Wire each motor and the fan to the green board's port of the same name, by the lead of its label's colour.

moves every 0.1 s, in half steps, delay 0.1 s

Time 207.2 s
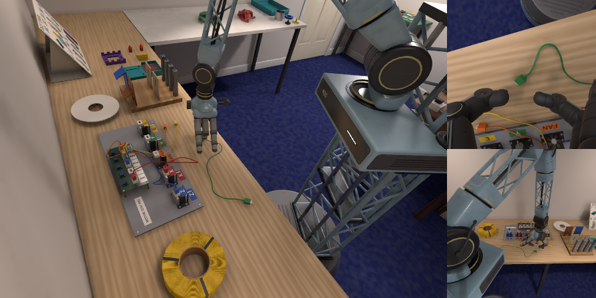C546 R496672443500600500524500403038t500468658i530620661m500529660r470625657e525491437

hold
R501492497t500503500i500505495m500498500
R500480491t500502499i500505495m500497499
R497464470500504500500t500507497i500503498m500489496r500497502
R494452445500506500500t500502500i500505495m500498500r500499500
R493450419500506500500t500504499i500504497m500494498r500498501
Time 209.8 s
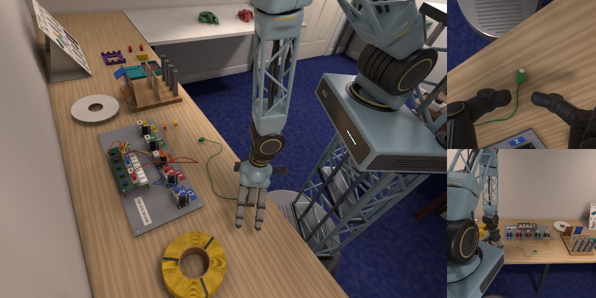C546 R541675370500600500496500400030t500472658i530624657m500525660r470623659e529490371

hold
hold
hold
R501510502500504500500
R503520501500508500500
R504532503500514500500
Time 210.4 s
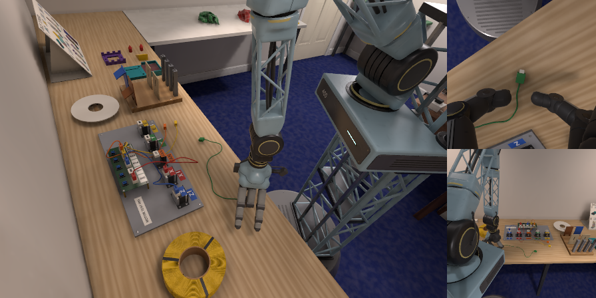C546 R541676370500600500495500400030t500472658i530624657m500525660r470623659e527492373

R504540503500520500500
R504542503500518500500
R503536501500512500500
R503528501500506500500
R501520502
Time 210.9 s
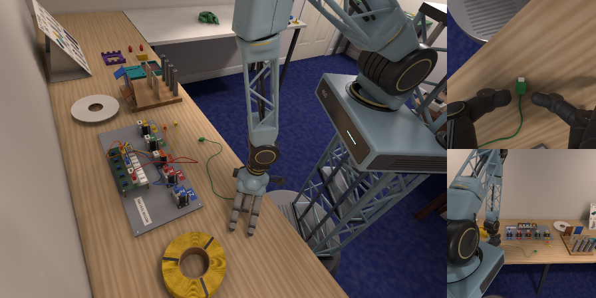C546 R542685371501600500482500402030t500472658i530624657m500525660r470623659e520503374

R501514502
R500508500
R500504500
hold
Rt500500501
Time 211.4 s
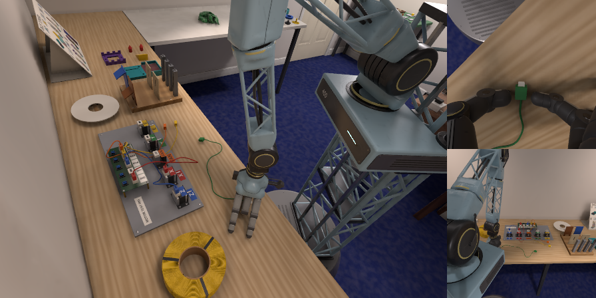C546 R542688371500600500481500402030t500472657i530624657m500525659r470623659e518506374

Rm500501502
Rt500501501m500500502r500502498
Rt500505501m500496501
R499504498
Rm500495500
Rt500503500m500496500
Rt500503500m500496500
Rm500496500
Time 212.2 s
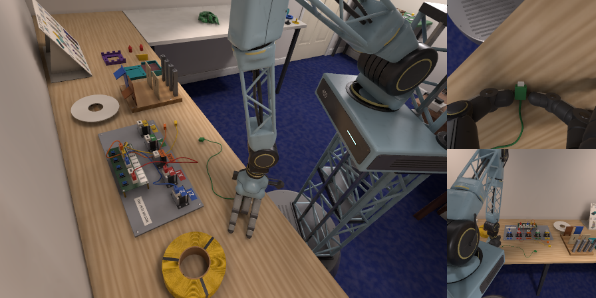C546 R542688371500600500481500402021t500476658i530624657m500520659r470622659e518506374

Rt500503501m500496501
Rt500503501m500496501
Rt500499500m500499500
Rt500501499i500497503m500497498r500501499
Rt500502498i500493506m500495497r500496503
Rt500503498i500493506m500494497r500492506
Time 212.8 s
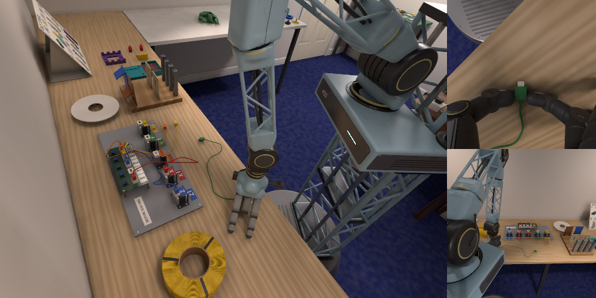C546 R542688371500600500481500402015t500478657i530623658m500517659r470622660e518506374

Rt500504499i500492506m500493498r500490508
Rt500504499i500492506r500490507
R502504504502502499500i500492506r500491507
Rt500505499i500492506m500493497r500491506
Ri500492505
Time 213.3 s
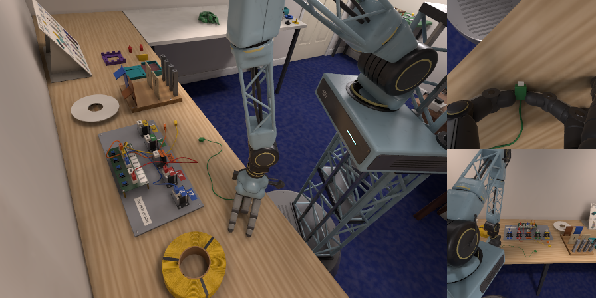C546 R542688370499600498481498402013t500479657i530616664m500516660r470616665e517506377

Ri500492505r500493505
Rt500505498i500492505
Ri500492505
hold
hold
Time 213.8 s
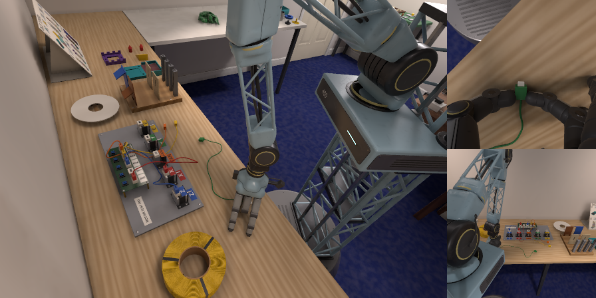C546 R542688370499600497481497402013t500479658i530613666m500516660r470613667e516506379

R501498506t500504498i500492505
R500488504m500494497r500495504
R493468499508502498500i500492505
R481450493506504499500t500503499i500492505
R463434487504510498500i500492504
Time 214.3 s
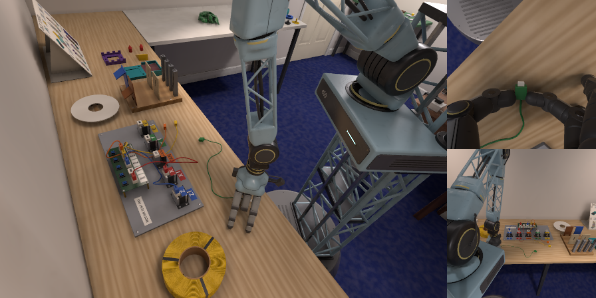C546 R541684370499600499479499402013t500479658i530605671m500516660r470608670e519502377

R449430486502514499500i500493504m500495498r500501499
R440428482502516499500i500496502
R437430479502516499500i500499501
R436430477500516500500r500498501
R439434483501514502500i500501499r500497502
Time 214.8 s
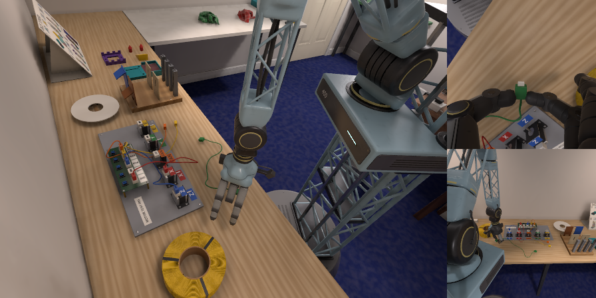C546 R527665366500600500467500406013t500479658i530598675m500516660r470608670e536482372

R452448487501512502500
R468464489500508500500i500501499r500498501
R484484494r500499500
hold
R500500500i500501500r500498501
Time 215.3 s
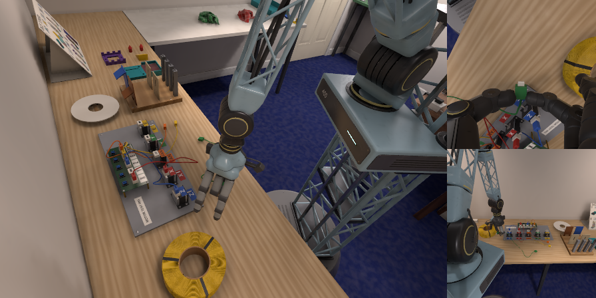C546 R518655363500600500460500408013t500479658i530598674m500516660r470604672e546474368

Rr500497502
hold
hold
R501492502
R499482507500502500500
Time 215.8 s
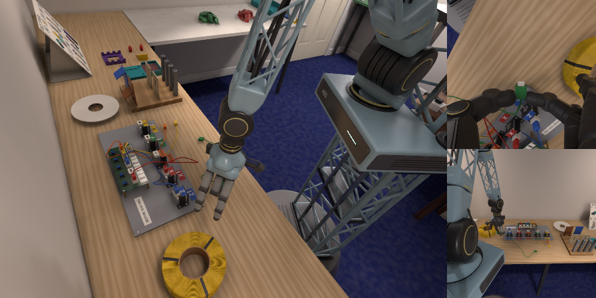C546 R518655363500600500460500408013t500479658i530600674m500516660r470602674e546474367

R494472525500508500500r500501499
R487470548500516500500e515478522
R480478578500524500500
R475490601500530500500r500498500
R470498614500532500500
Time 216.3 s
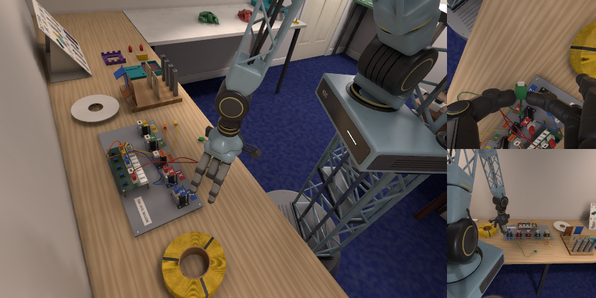C546 R515649375499600500448499414013t500479658i530600674m500516660r470602673e549469373

R466500616500534500500
R462500611500534500500
R457502609500536500500
R449502606501536502500
R440502603501534502500e472518544
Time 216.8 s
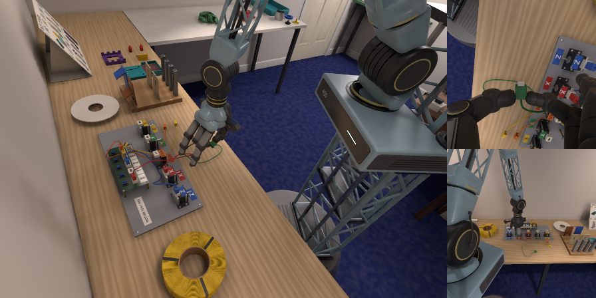C546 R505649405499600499424499434013t500479658i530600674m500516660r470600673e541470392

R434500600501534502500e470522534
R428502596501536502500e466528527
R422504588501534502500e464534522
R416506580499534503500e460540514
R412508571499534503500e459546506
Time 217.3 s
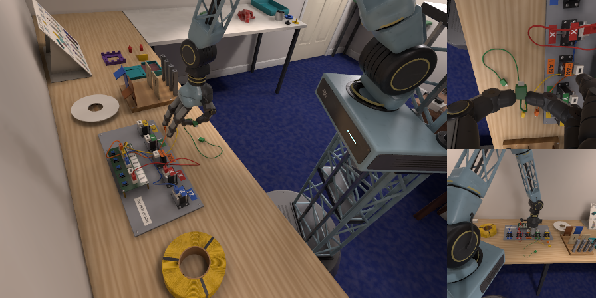C546 R487650430498600499408498461013t500479658i530600674m500516660r470600673e533476402

R406512564501534502500e454554502
R402516551501534502500e454560495
R399516539501534502500
R397520531501534502500
R395520525502532504500
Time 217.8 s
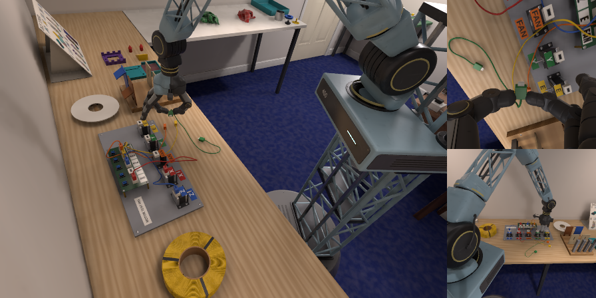C546 R462653444498600500400498491013t500479658i530600674m500516660r470600673e521491402

R394524519502530504500
R397524516501530502500e458580491
R408530512499528503500e462580494
R423534510500524504500
R450540506502514504500
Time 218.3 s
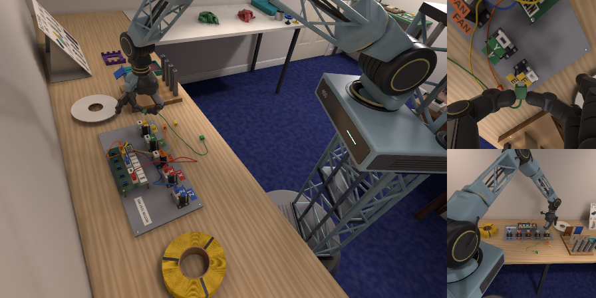C546 R436660449497600500402497519013t500479658i530600674m500516660r470600673e510512399

R473542504501506502500
R489536501
R498524501499502503500
R502510499
R503504501501500502500
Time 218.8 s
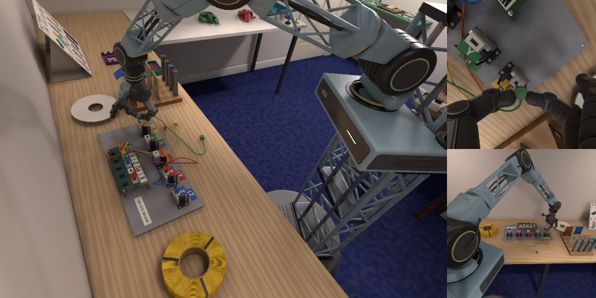C546 R431669450497600501403496524013t500479658i530600674m500516660r470600673e505523401

hold
hold
hold
R502504499t500502499i500502499r500501500
R503508501498500501500i500504498m500496498r500503499
R504512503497500499500t500501500i500506497r500505498
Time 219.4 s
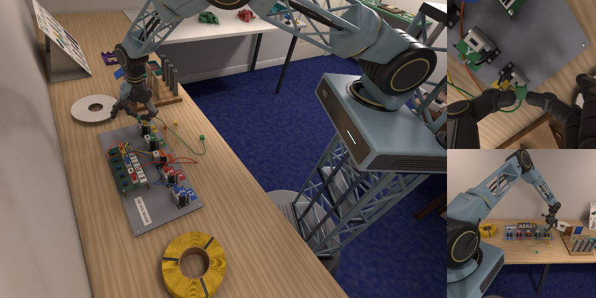C546 R431670450496600501403496524013t500479658i530600674m500516660r470601673e505523401

R504512503497500499500i500507496r500506497
R503514501i500507496m500497498r500506496
R502512499i500506496r500506496
R501510502i500505497r500505497
R501508502i500504497r500505497
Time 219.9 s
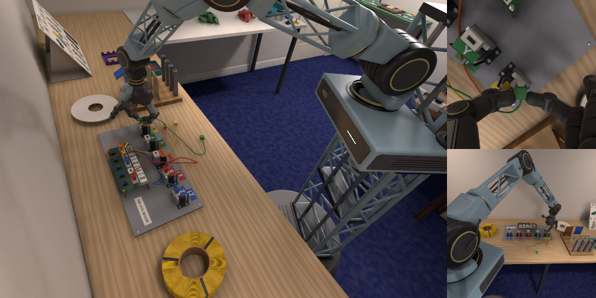C546 R432672450496600500403496524014t500479658i530610668m500516659r470609668e504525403

Ri500503498m500498500
Ri500502498r500502498
hold
Ri500502499r500502499
Rt500502499m500496499
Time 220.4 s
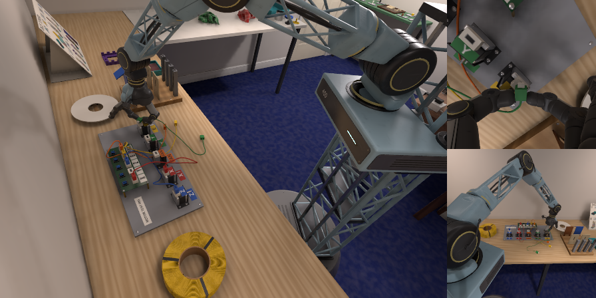C546 R432673450496600500403496524014t500479658i530613666m500516659r470613665e504525403

R502496499t500503499i500496503m500494498r500496503
R502488499500502500500i500494504r500493505
R504482500506510499500i500493504r500492505
R507480501515520495500t500504498i500493505r500492505
R513488498524534491500i500492505r500493504
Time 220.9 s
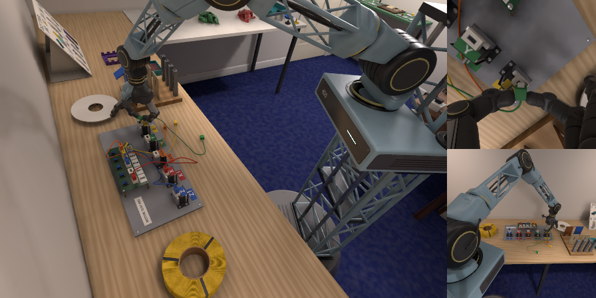C546 R432671451497600503404496528014t500479658i530608669m500516660r470608670e505524401

R514494502530544488500i500493504r500493504e502560388
R516498506533550486500i500497501e502582388
R517500503533550482500i500498501r500496502e500594411
R517500503532550478500i500497501r500497501
R517502503531548477500
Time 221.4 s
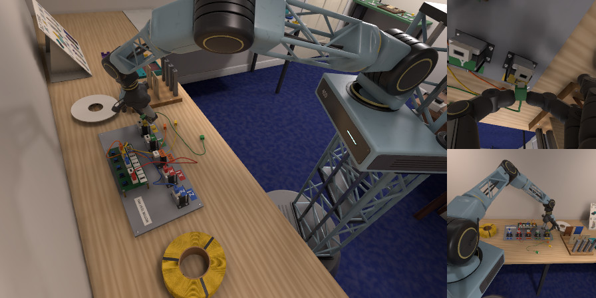C546 R437669452515595526422496563013t500479658i530601673m500516660r470600674e505538378

R514504502528546476500
R513508500524542475500i500498501r500499500
R507514501514530482500
R502518499505516491500
R496512495498506501500
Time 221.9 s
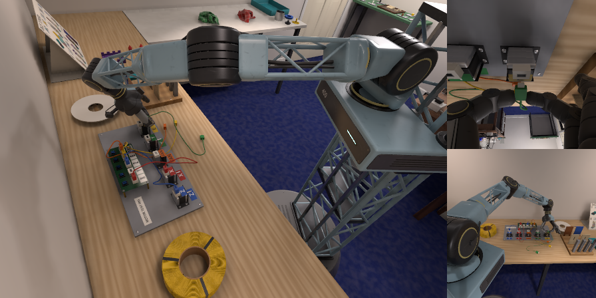C546 R440671452542585533447493585013t500479658i530597675m500516660r470597675e502561378

R491506495495500509500
R489498496487498519500
R491490495481498529500
R490486494479498534500
R490488494477498535500e511410504
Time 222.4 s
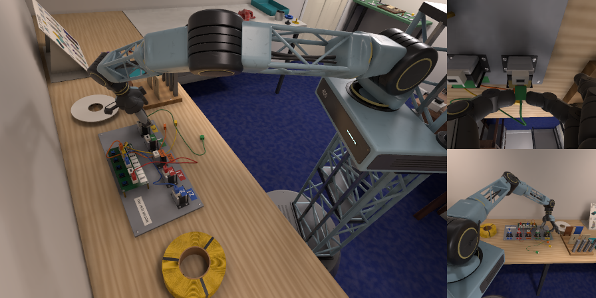C546 R438671451529593524448494585013t500479658i530597675m500516660r470597675e502554379

R487492491474498539500e509408520
R488494493474498539500
R488494494480498532500
R491498495484498523500
R494498496
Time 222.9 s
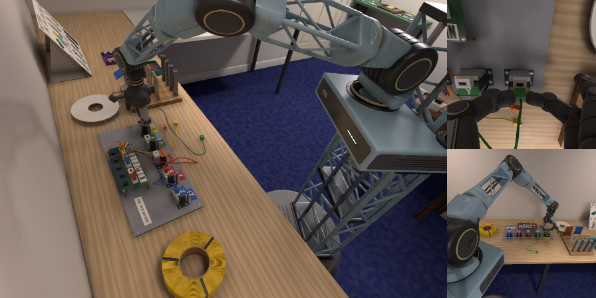C546 R434670449499600505448495585013t500479658i530597675m500516660r470597675e505532385

R499498498495500504500
hold
R501500502
Rm500493497
R500498500t500505498m500491496r500499501
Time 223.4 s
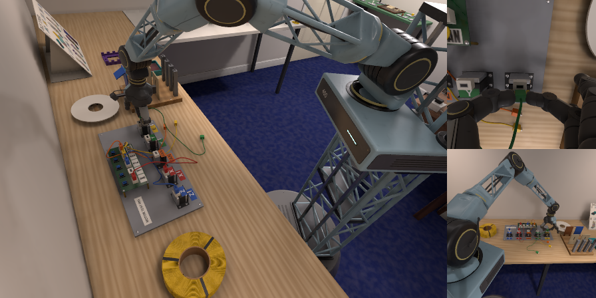C546 R433670448495600502448496585013t500479658i530597675m500516660r470597675e505528389

R500494500i500499501
R499490498t500506498i500498501r500498501
R498490496
R495492494499500503500
R492494493i500499500m500491495
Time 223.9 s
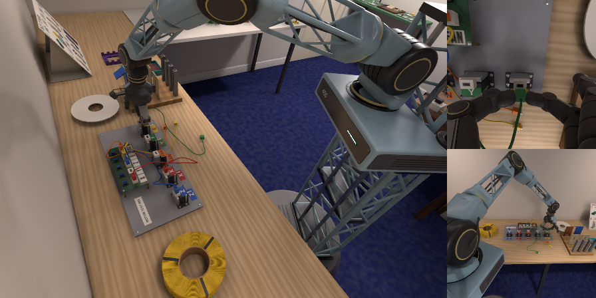C546 R433668448495600502448496585013t500479658i530595676m500516660r470595676e505527388

R493496494
R494498496
R496500497
hold
hold
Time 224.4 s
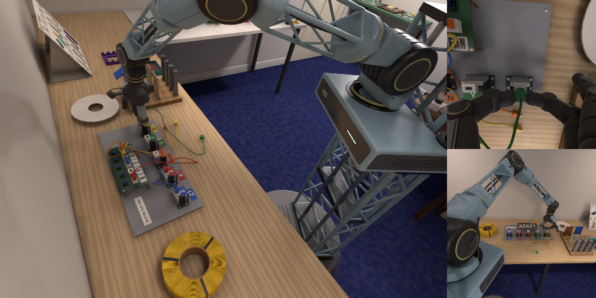C546 R431667447494600502448495585013t500479658i530594676m500516660r470595676e506526388

R501502502503500496500t500507496i500502499m500489494r500502500
R501504502504500494500t500512494i500505498m500481489r500504498
R500508500504502494500t500516491i500503499m500475484r500502499
R499506498503500496500i500501500r500499500
R500506500t500516491i500498501m500475484
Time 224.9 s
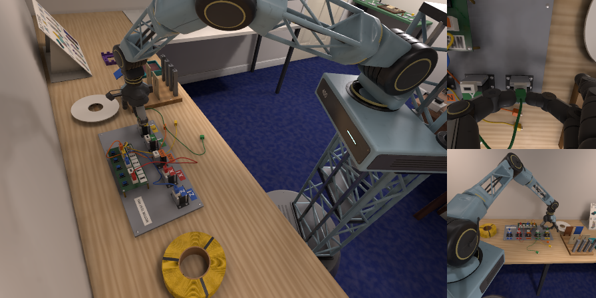C546 R431668447497600504449495586011t500480657i530598675m500515659r470598675e505529387

R500506500i500497501r500498501
Rr500498501
hold
hold
R500504500503502496500t500517490m500473482
R499504498506502493500t500518490m500472481
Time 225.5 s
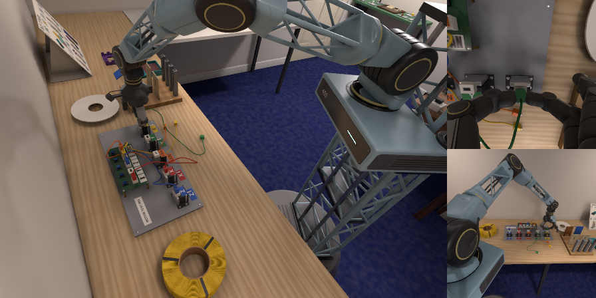C546 R432669447498600505448495585011t500481657i530595676m500515659r470595676e505530386

R499510498
R500516500503500496500
R501522502
R500526500499500498500
R500528500
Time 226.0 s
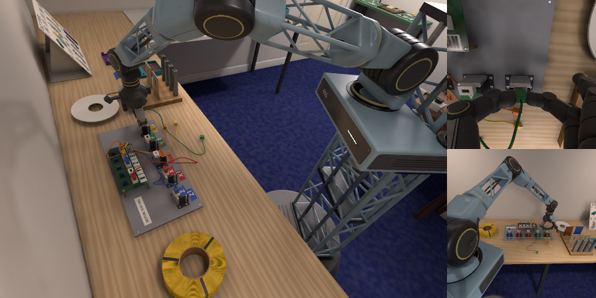C546 R431670447501600507448494586011t500481657i530595676m500515659r470595676e504533384

R501524502
Rm500472483
R501520502
R501514502
R501506502e500510491
Re500510491
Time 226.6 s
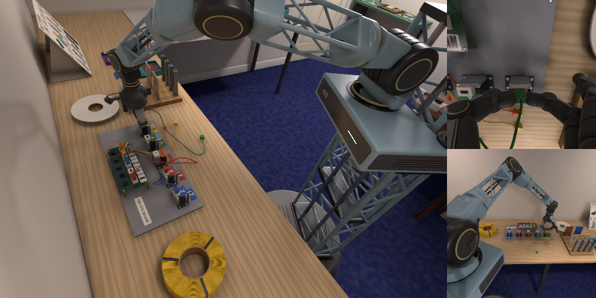C546 R431671447501600506448495586011t500480657i530595676m500515658r470595676e504534385

R501506502
hold
R501506502
R500506500t500514493m500478488
R500502500t500505498m500492497
R500500500t500499500m500499500
R500500500m500501500
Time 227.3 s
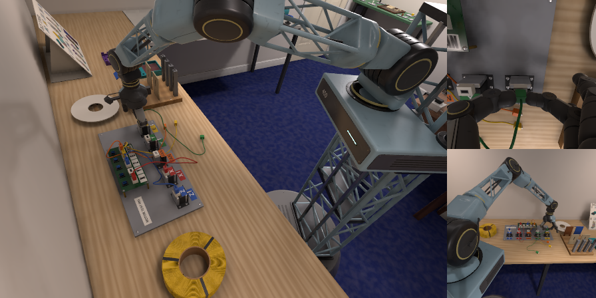C546 R431670447502600507448495586011t500480657i530595676m500515659r470595676e504534384

Rt500499500
Rt500499500
R500500500500498500500t500497500m500502500
R500500500499488503500t500493500i500510495m500508500r500510495
R500498500498474505500t500490500i500519489m500511500r500519489
R501496502496454506500t500494501i500520488m500508501r500520488
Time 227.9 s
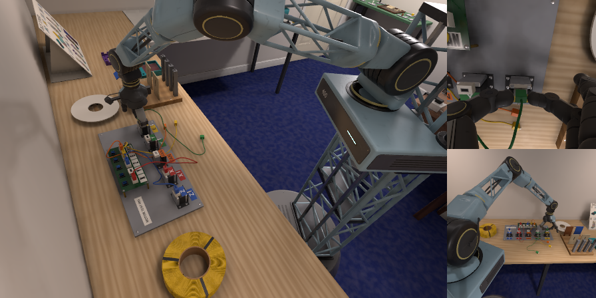C546 R431670447500600506444495582023t500475657i530599674m500521659r470600674e504534384

R503496501495436504500t500498501i500519488r500518488
R501498502497426504500i500513491r500511492
R500500500499426503500t500501500i500508494r500508494e502472541
R499500498498426501500i500504497r500505496
R499500498498424501500
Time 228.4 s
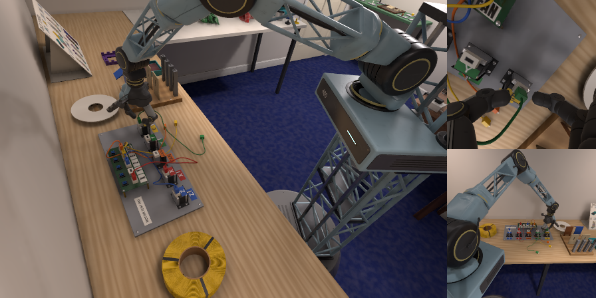C546 R431670447494600502407494537033t500471658i530623658m500527660r470623659e505525394

R500500500500424500500e500482542
R500500500500426500500i500501499
R499500498499428498500i500502498
R501502502499430498500
R503502501498444501500e501494530
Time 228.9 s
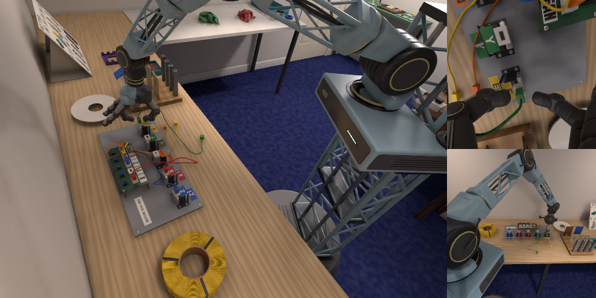C546 R431670446495600498405495470032t500471658i530623659m500527660r470625657e506520405

R502500499498462501500
R501500497500482500500i500503497
R499500498500494500500
hold
hold
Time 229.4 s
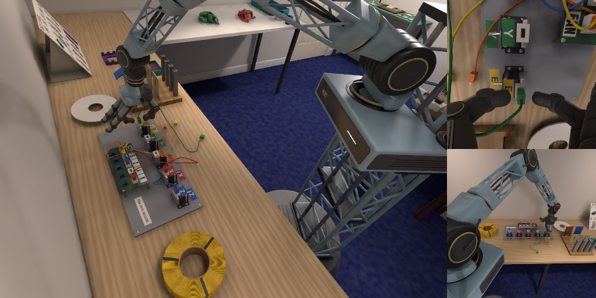C546 R431670446495600497415494448032t500471658i530622659m500527660r470625657e506519409

R498500501t500501500i500502498m500498500
R498500501501500497500t500505500m500495500
R498500501m500495500
R500500500500500500500m500495500
Rt500503500m500495500
Rm500495500
